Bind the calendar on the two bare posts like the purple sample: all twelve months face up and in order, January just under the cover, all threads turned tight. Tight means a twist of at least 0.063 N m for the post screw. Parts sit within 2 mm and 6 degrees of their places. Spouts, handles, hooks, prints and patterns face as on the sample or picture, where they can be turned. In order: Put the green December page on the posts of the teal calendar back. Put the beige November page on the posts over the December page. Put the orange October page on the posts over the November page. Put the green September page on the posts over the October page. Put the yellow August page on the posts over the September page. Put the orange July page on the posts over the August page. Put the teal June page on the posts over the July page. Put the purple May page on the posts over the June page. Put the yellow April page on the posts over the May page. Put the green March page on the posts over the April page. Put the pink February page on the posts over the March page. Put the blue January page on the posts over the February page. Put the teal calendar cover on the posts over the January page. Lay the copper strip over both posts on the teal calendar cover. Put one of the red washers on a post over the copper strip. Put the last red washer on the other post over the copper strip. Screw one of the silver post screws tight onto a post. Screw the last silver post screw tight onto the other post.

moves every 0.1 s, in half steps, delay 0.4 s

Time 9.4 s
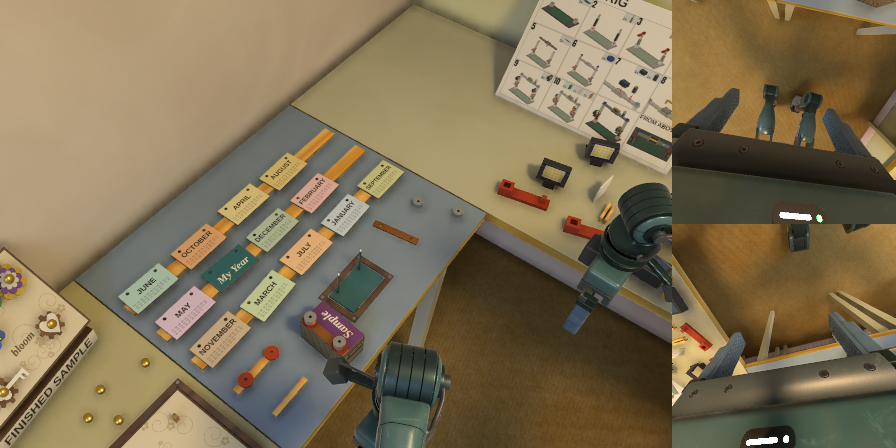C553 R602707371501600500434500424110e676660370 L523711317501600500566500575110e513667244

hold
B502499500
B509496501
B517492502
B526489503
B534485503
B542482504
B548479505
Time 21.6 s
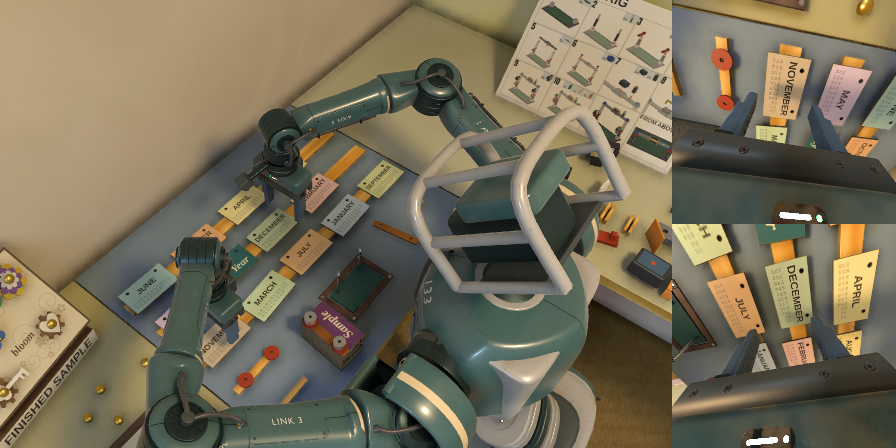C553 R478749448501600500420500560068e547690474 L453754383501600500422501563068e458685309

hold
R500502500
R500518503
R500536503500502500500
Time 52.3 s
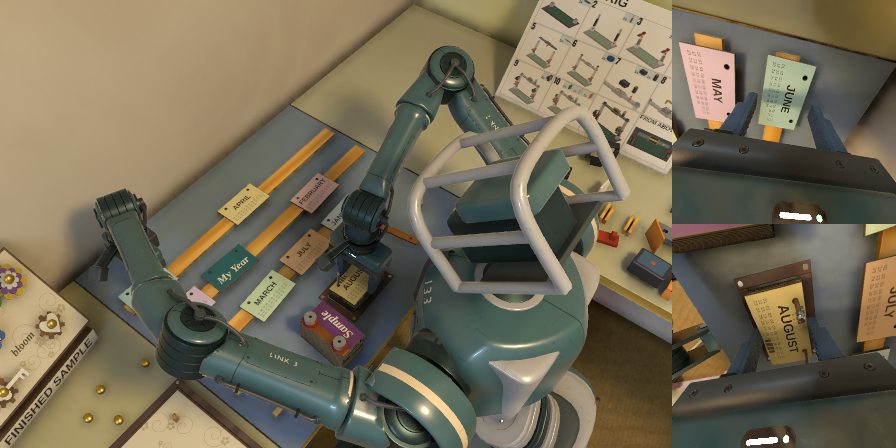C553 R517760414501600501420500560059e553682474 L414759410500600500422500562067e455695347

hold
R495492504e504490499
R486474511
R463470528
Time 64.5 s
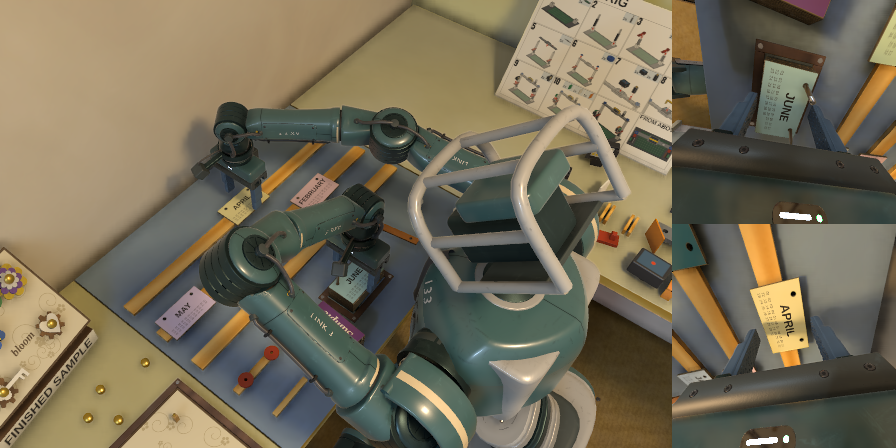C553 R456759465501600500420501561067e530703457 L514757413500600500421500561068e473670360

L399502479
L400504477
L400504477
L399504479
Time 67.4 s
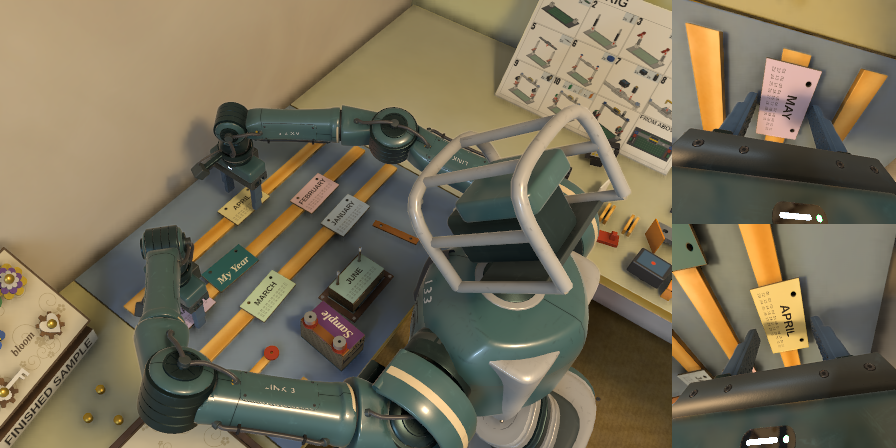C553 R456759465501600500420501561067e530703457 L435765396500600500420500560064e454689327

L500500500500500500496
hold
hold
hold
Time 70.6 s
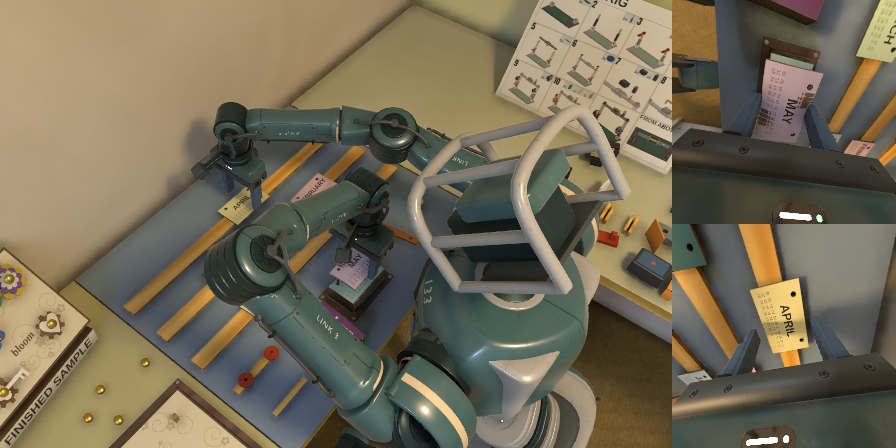C553 R456759465501600500420501560067e530703457 L516749413500600499420500560056e475664358

R500520500 L498516501
R499538498 L498532501
R500530500 L500536500
R500510497 L500530500
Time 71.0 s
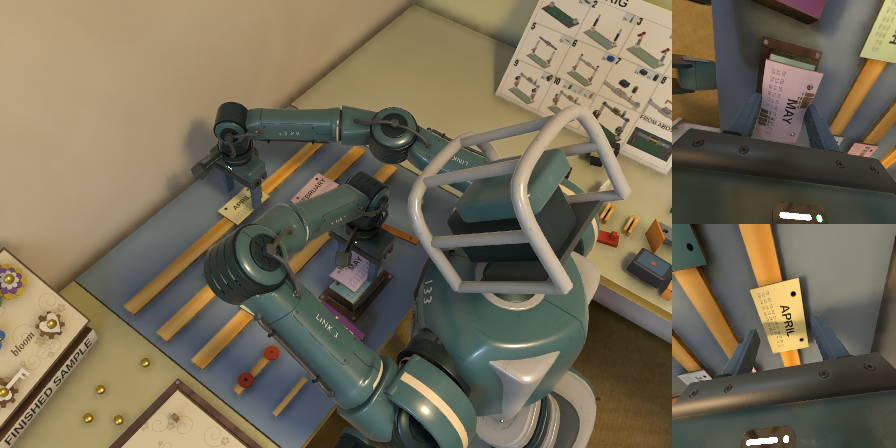C553 R456758465501600500420501561067e530703457 L516750413500600500420500560056e475665358

R502500499 L500518500
R500500500
hold
hold
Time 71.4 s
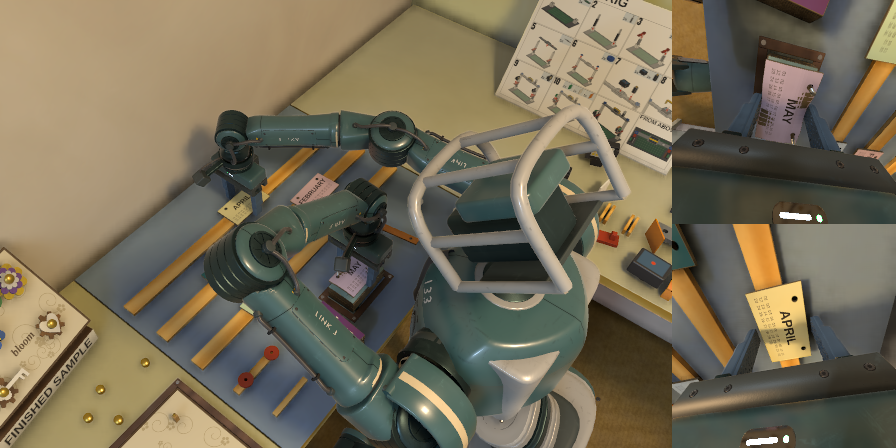C553 R456764465501600500420501560067e530705457 L516756414500600499420500560056e475667361

R500500500500500500492 L500500500500500500512
hold
hold
R500500500500500500497
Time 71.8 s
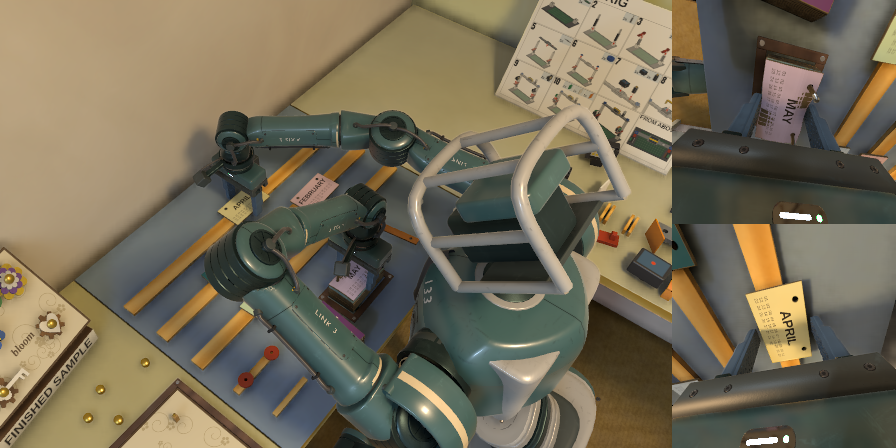C553 R456764465501600500420501561067e530705457 L516758414500600500420500560056e475668362

hold
hold
hold
hold
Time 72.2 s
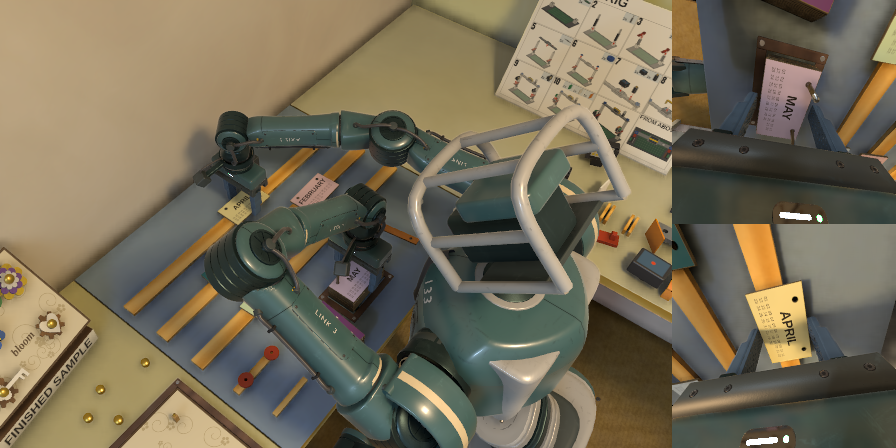C553 R456764465501600500420501561059e530705457 L516758414500600500420500560068e475668362

L498476497
R502496499 L490452493
R505480496 L465440476500498500500e485480441
R510464490 L439444459e475484416
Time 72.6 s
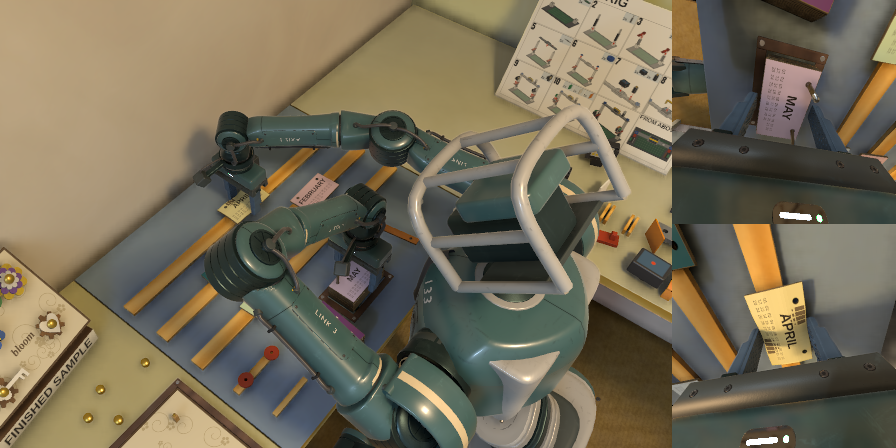C553 R456764465501600500420501561057e530705457 L516758414500600499420500560068e475668362

R530458473 L425458447500496500500e469496406
R552460459 L419476446e467510407
R569466448 L414486442e469520406
R574474442 L410490440498498501500e473524405
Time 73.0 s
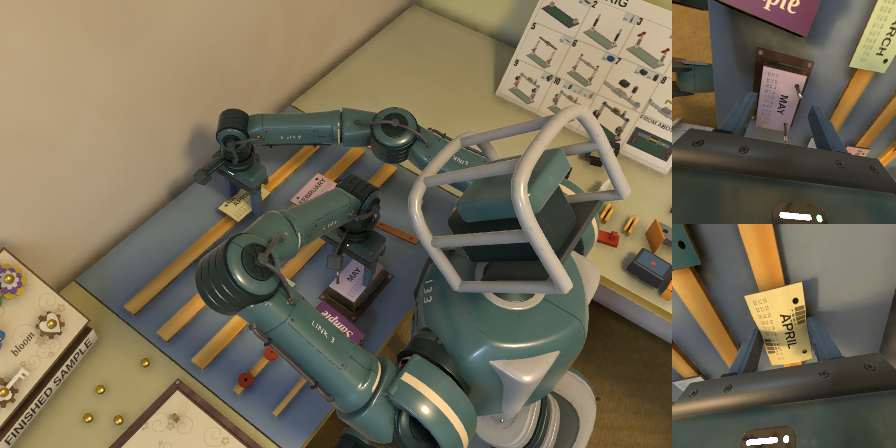C553 R457761464501600500420501561057e531704458 L510748410500600500420500560068e473665354

R577478437 L407492437498496501500e481528404
R577480437 L407494437500496500500e486532408
R579482435 L409504439500496500500e491536414
R576482435497500500500 L412514443
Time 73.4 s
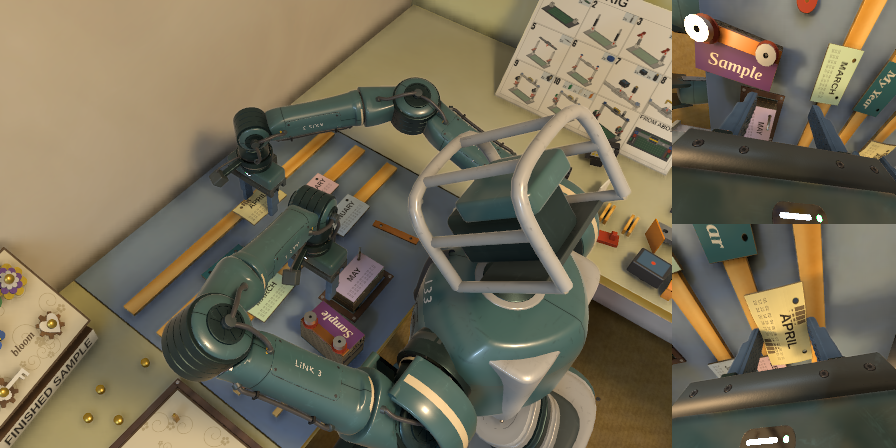C553 R469753455501600501420500560057e540695468 L493743398501600500419501558068e466667334

R579482435 L433526458498498501500
R577482437 L461534474
R577482437e523468500 L482526489
R577484437e520468497 L495512496
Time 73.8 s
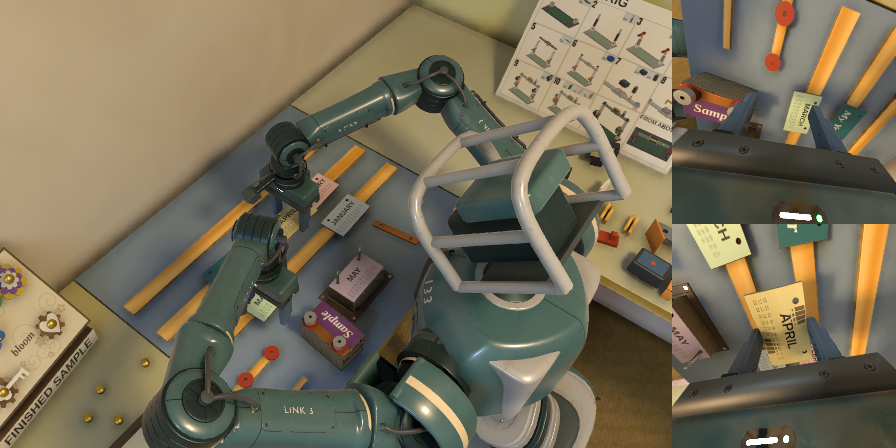C553 R485749441501600501420500560057e550687474 L473743384501600500417501556068e463674313

R577486437e516472495 L500502500
R574492439e511476492
R555504454
R534518472499498498500
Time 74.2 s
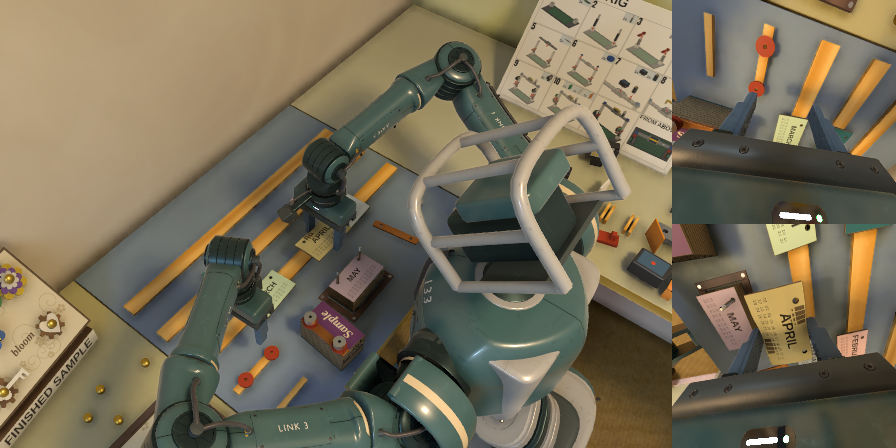C553 R502745427500600500420500560057e556681477 L465748379501600500417501556068e461680306

R513522488
R504520495
R502516499
R500514500
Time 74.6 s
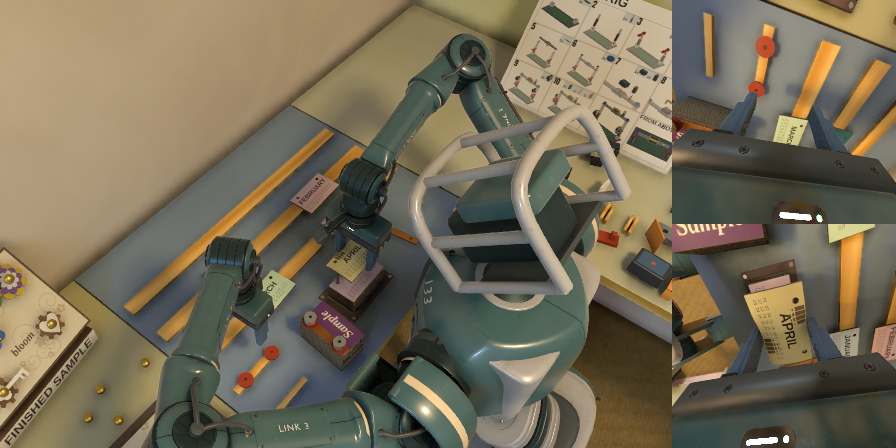C553 R516744416500600501420500560057e559676475 L466748379501600500417501556068e461680306

R498508501
hold
hold
R500514500
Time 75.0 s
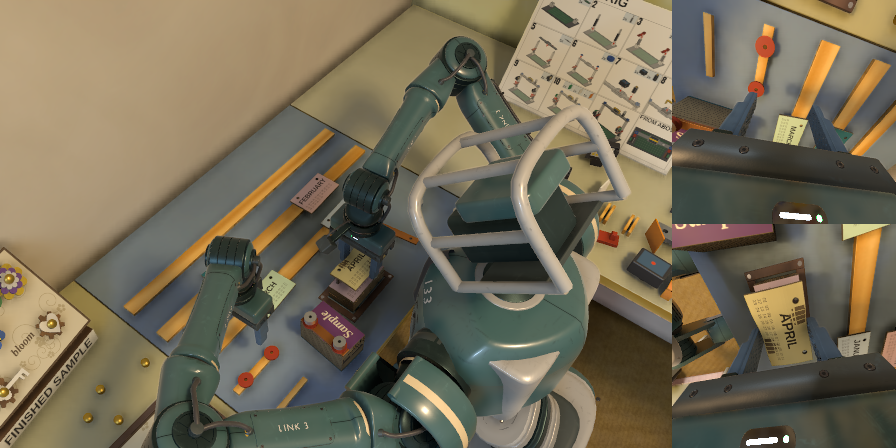C553 R517748415501600500420501560057e558677475 L465748379501600500417501556068e461680306

R500530500
R502534499
R500526500
R500516500
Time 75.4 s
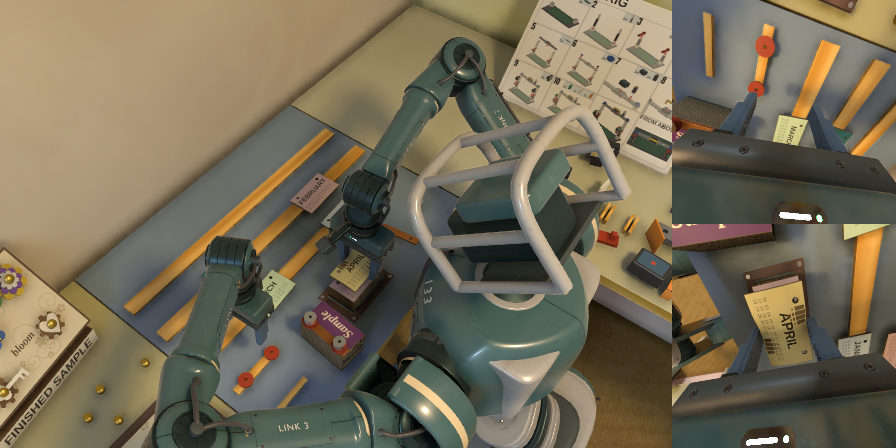C553 R517749415501600500420501560057e557678475 L465748380501600500417501556068e461680306

hold
hold
hold
R500498500500500500510
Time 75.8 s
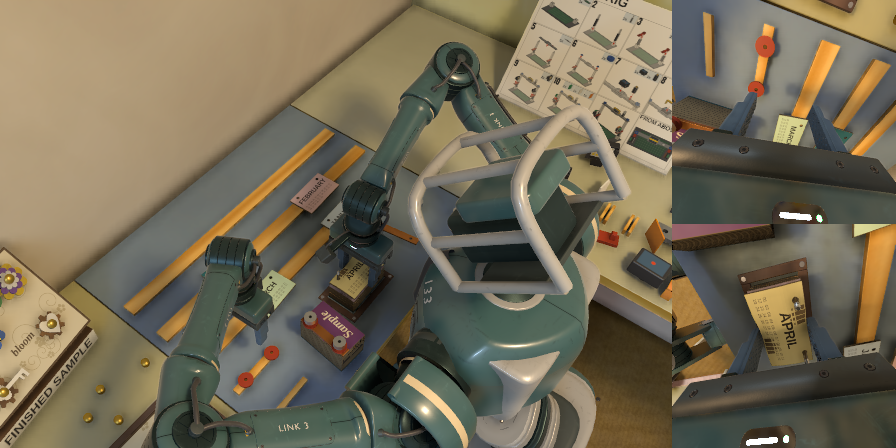C553 R517756415501600500420501560057e555681476 L465748379501600500417501556068e461680306

hold
R500500500
hold
R500490500
R498470501
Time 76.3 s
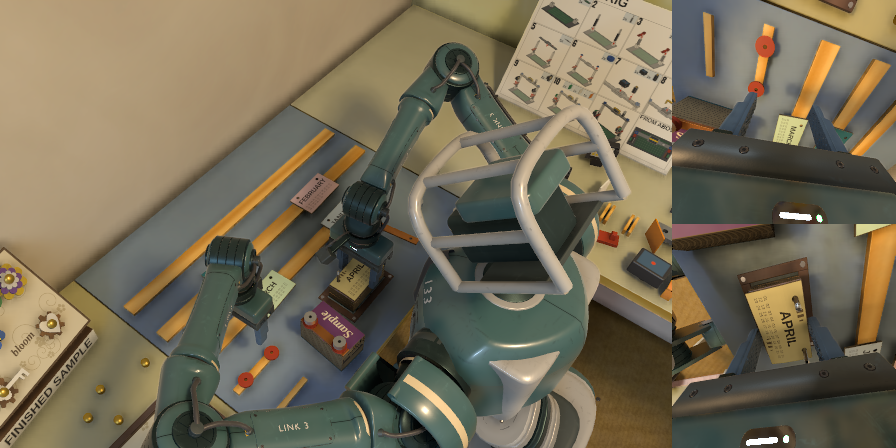C553 R517756415501600500420501560065e555681475 L465748380501600500417501556068e461680306

R494450515
R485438536
R476448561
R470474580500498500500e536506525
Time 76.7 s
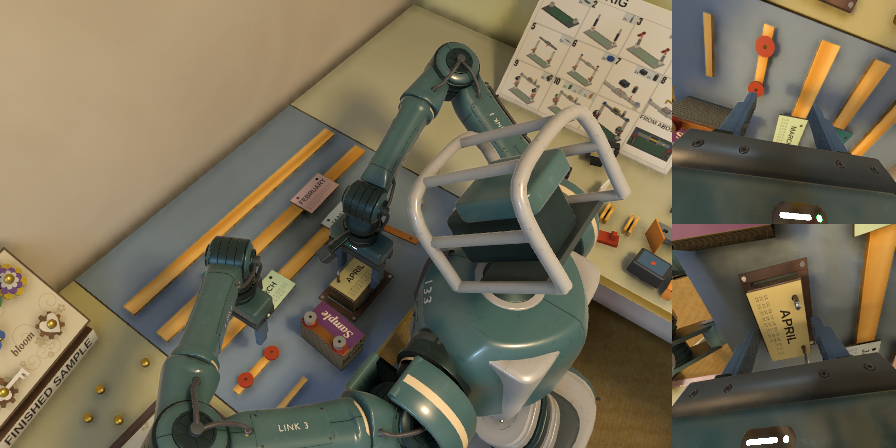C553 R517754415501600500420501560067e555681476 L465748380501600500417501556068e461680306

R466500591e530518527 L503504510
R464518595e525526526 L509508528
R465526594 L514514552
R467528592503498500500 L521522574
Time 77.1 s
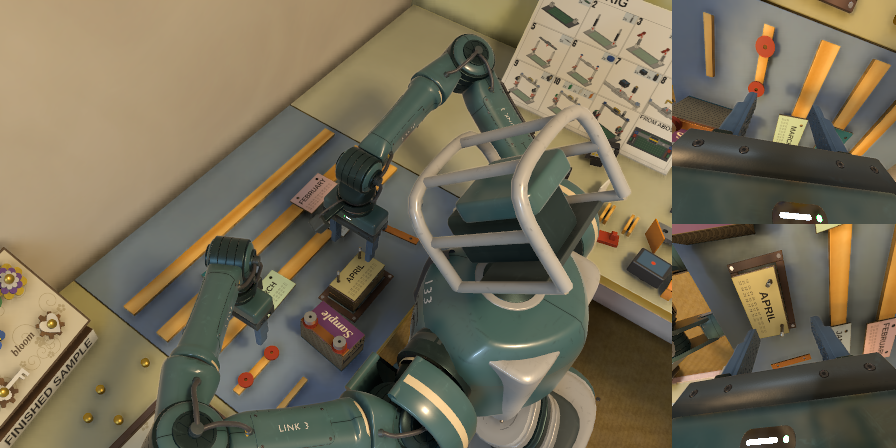C553 R513743424501600500420501560067e562678478 L465748379501600500417501556068e461680306

R466528591 L525526586e495486599
R464530592 L526530588
R466528588500498500500 L523530573
R468530584 L516530551
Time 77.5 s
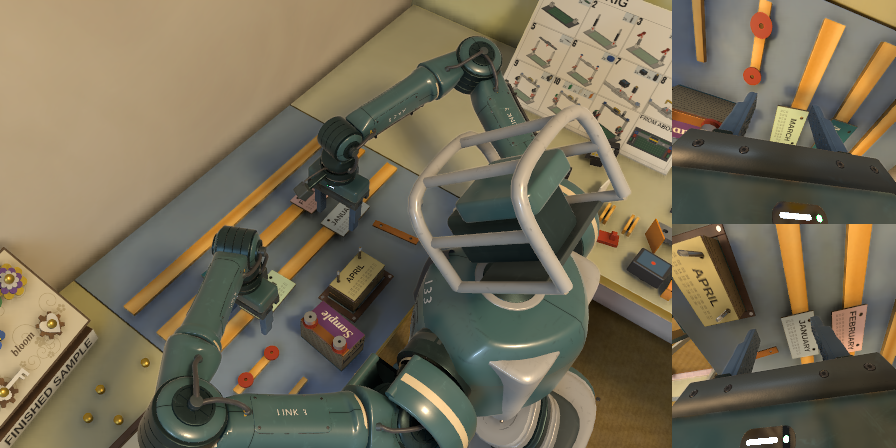C553 R505747445501600499419501559067e567683484 L468751387501600499417501555068e460679313

R473532570 L508522527
R480530550 L503510510
R488520527501498502500
R496510511 L500500500
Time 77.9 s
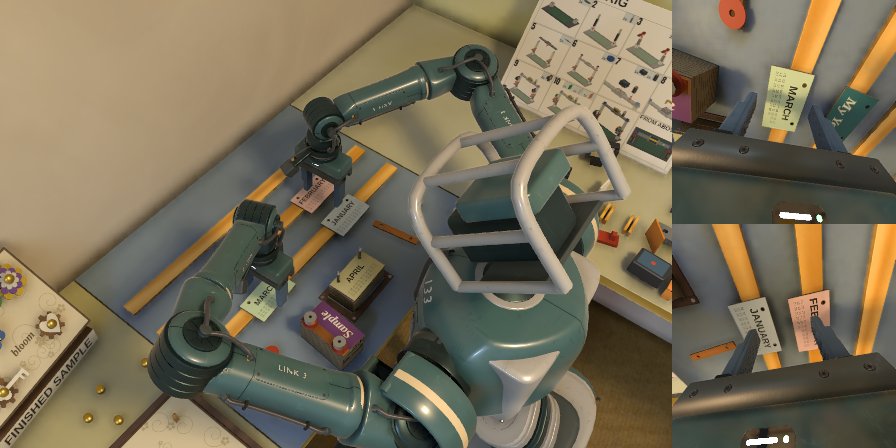C553 R498753464501600499418502558067e568690487 L473757404501600499417501555068e459678333

hold
hold
hold
hold
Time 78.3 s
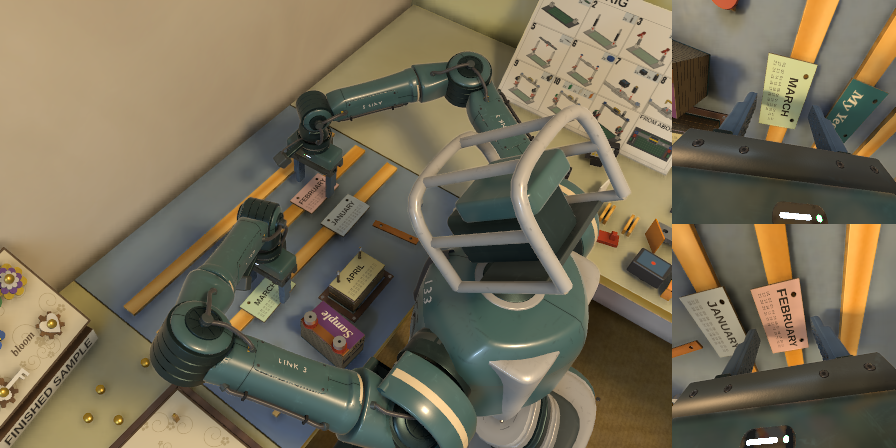C553 R494759474501600500418501557067e567695488 L473759407501600499417501555068e459679338

L499520498
L498538497
L499530496
hold
hold
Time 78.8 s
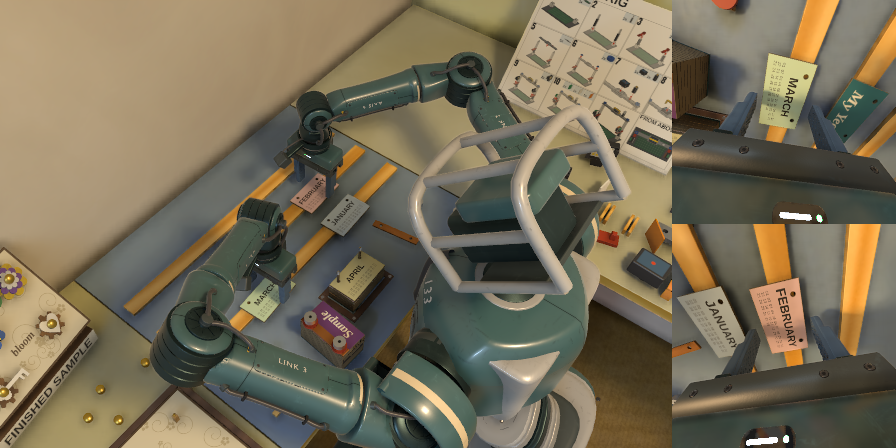C553 R495759474501600500418501557067e567695488 L473760407501600500417501555068e459679338

hold
L500500500500498500491
hold
hold
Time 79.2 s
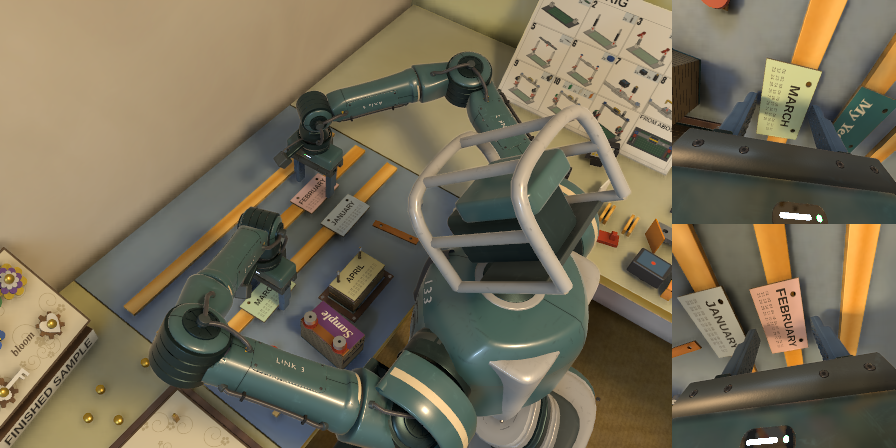C553 R495759474501600500418501557067e567695488 L473765406501600500417501555068e458681338

L500500500500500500497
hold
hold
hold
L500476500
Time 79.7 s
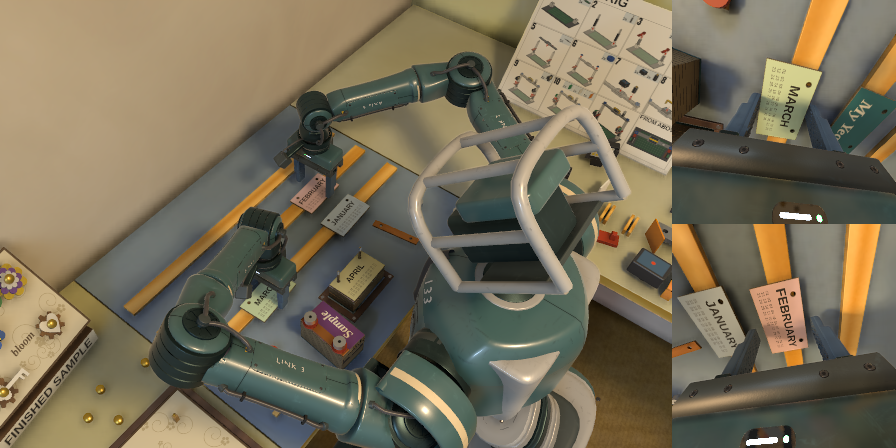C553 R495759474501600500418501557067e567695488 L473765406501600500416501555060e458681338

L506452501500502500500
L526432505e518464497
L549422508500504500500e525456504
L572434513e529458518
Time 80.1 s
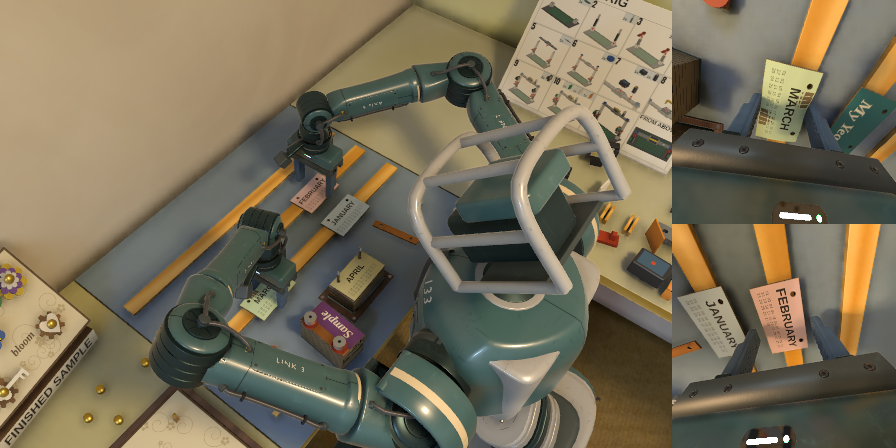C553 R495759474501600500418501557067e567695488 L473765406501600500416501555057e458681338

L592454516500504500500e530464533
L603472517499504498500e532468546
L606484518499504498500
L602494519500504500500
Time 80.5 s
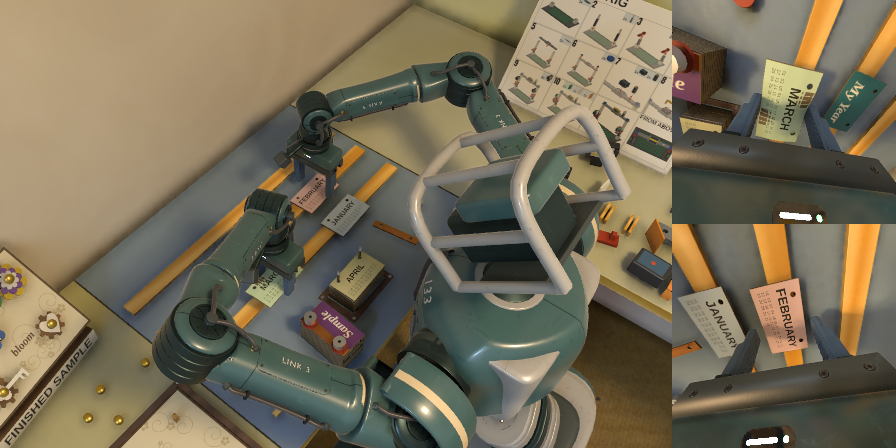C553 R494759474501600500418501557067e567695488 L478751407500600500417500556057e461674337

L598500517
L571514511
L540524507500502497500
L515524504
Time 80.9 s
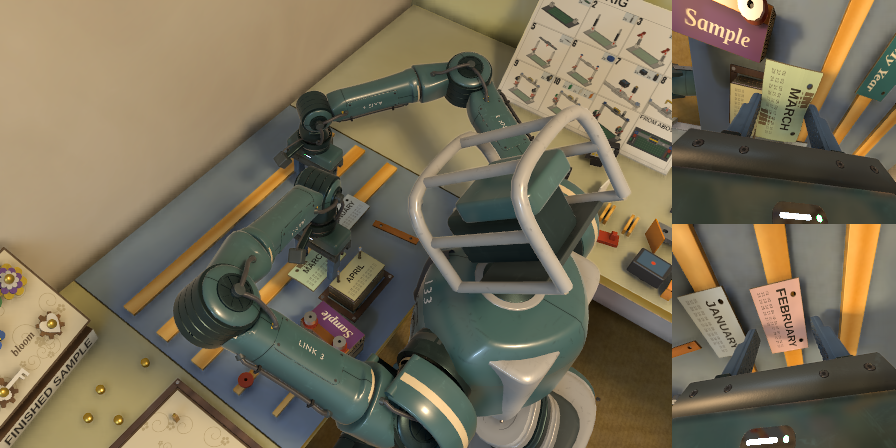C553 R495759474501600500418501557067e567695488 L499744411500600499419501559057e468667346

L504518502
L500514500
L500514500
hold
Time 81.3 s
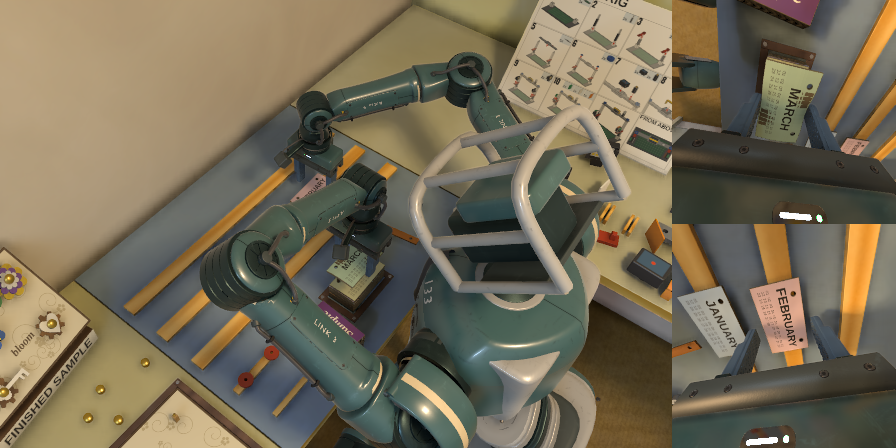C553 R495759474501600500418501557067e567695488 L515746413500600499420501560057e474665356

hold
hold
R499520498 L498512501
R500536497500502500500 L500524500
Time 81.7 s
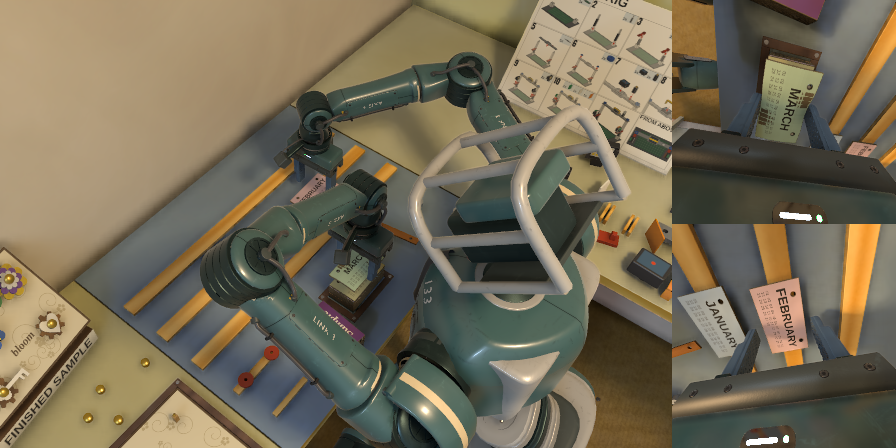C553 R495759474501600500418501557067e567695488 L516750414501600499420501560057e474666358

R500528497 L500528500e504502512
R500508500 L500524500
L500514500
hold
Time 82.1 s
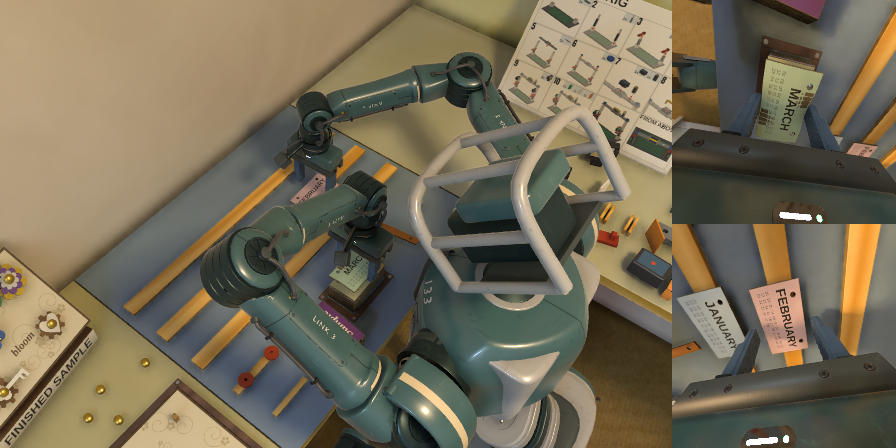C553 R494760474501600500418501557067e567696488 L516751414501600500420501560057e474667358

hold
R500500500500500500492 L500500500500500500511
hold
hold
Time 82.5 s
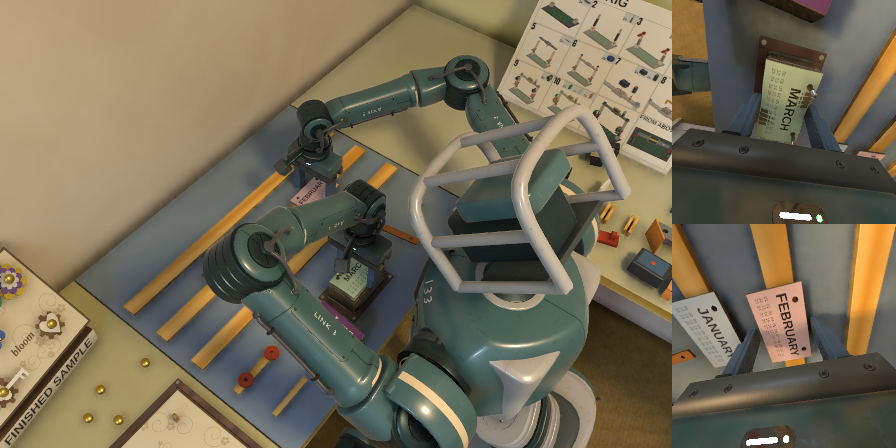C553 R495764473501600500418501558067e566697488 L516756414501600499420501560057e474668360

hold
R500500500500500500497
hold
hold
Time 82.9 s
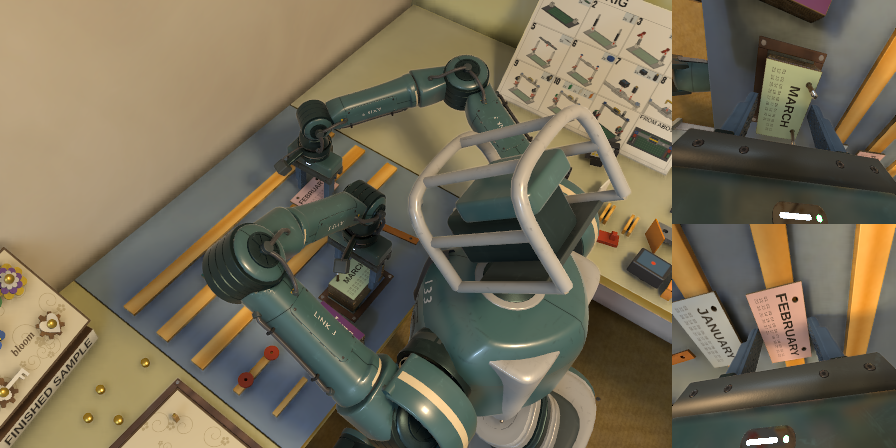C553 R494764473501600500418501558060e566697488 L516756414501600499420501560068e474668360

hold
L497480500
L493458500
L468446504501502502500
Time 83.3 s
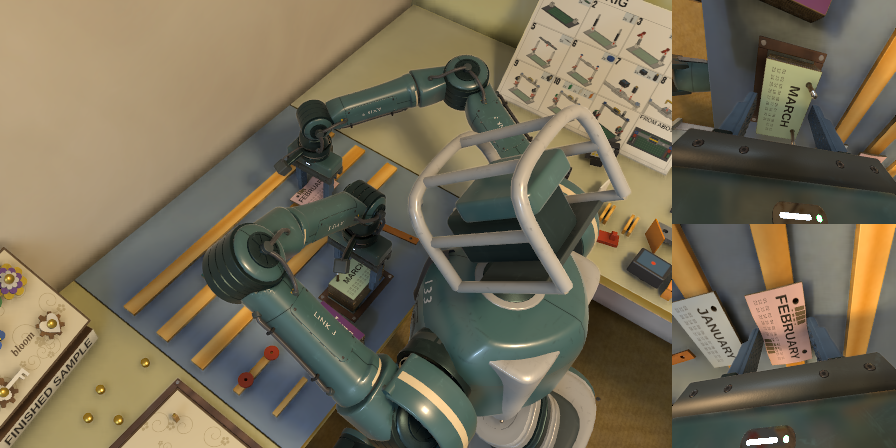C553 R494764473501600500418501558057e566697488 L516756414501600499420501560068e474668360

L442448509
L419468509498502501500
L406492511497504500500
L401510512
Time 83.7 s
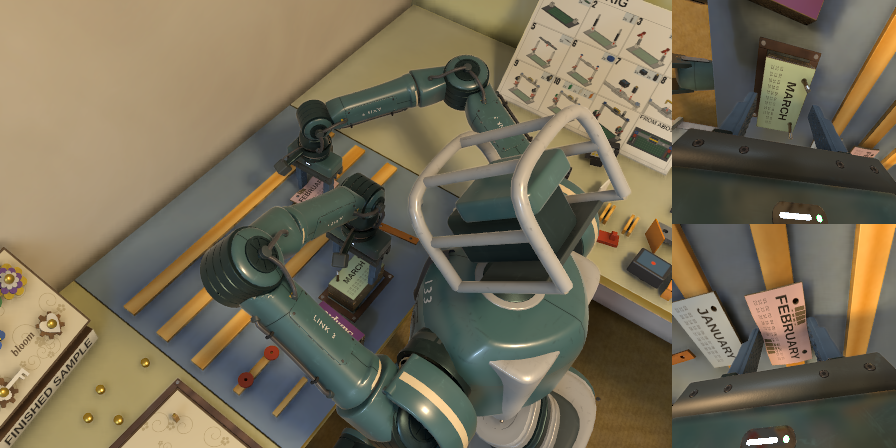C553 R495764473501600500418501558057e566697488 L514750414501600500420501560068e474666358

L400518513500502500500e474528482
L402520513501502502500e480524487
L402520513501504502500
L402522513
